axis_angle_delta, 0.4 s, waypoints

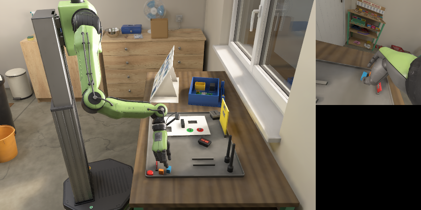R 311 -555 61, 21 -20 -96, -53 -84 5, 23, tips 15 21 124, 15 73 125, 6 43 74, -10 40 66. Base. Camera 37 -1356 825, 25 83 -49, 96 -29 -2

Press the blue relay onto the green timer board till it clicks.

position: 0.0 0.2 -0.4; rotation: 0.58 0.56 -0.59 0.5; thumb: 0.0 0.0 0.0; index: -0.1 0.0 0.0; middle: 0.0 0.0 0.0; ring: 0.0 0.0 0.0
base: 0.0 0.0 0.0
